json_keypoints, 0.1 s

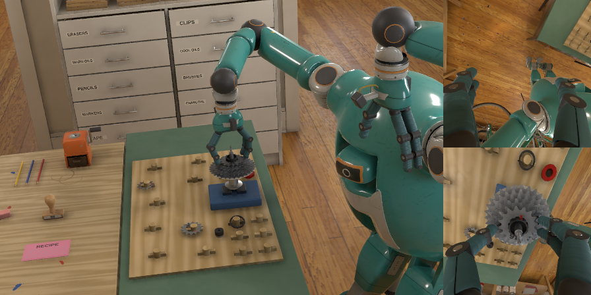R 342 -328 158, -2 -1 -100, -100 0 2, 69, tips 0 -43 146, 12 42 147, -12 42 147. L 302 320 470, 0 0 -100, 0 -100 0, 126, tips 0 75 145, 12 -74 147, -12 -74 147. Base. Camera 1024 1226 1092, -34 -81 -47, -90 42 -7
{"right": {"points": [344.0, -327.5, 277.9, 385.9, -328.5, 157.1, 297.3, -328.2, 158.8], "thumb": [0.0, -43.4, 145.5], "index": [11.5, 42.4, 146.9], "middle": [-11.5, 42.2, 147.0]}, "left": {"points": [301.8, 319.4, 590.1, 302.0, 246.5, 470.0, 302.0, 392.6, 470.2], "thumb": [0.0, 75.1, 145.4], "index": [11.5, -74.1, 146.5], "middle": [-11.5, -74.1, 146.5]}, "base": [0.0, 0.0, 0.000]}

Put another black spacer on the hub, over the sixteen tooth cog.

{"right": {"points": [344.1, -327.0, 291.8, 385.6, -328.8, 170.9, 298.0, -327.0, 172.6], "thumb": [0.0, -41.6, 145.5], "index": [11.5, 40.5, 146.9], "middle": [-11.5, 40.3, 147.0]}, "left": {"points": [302.0, 319.7, 590.0, 302.1, 246.8, 469.9, 302.2, 392.9, 470.1]}, "base": [-0.1, -0.2, 0.000]}
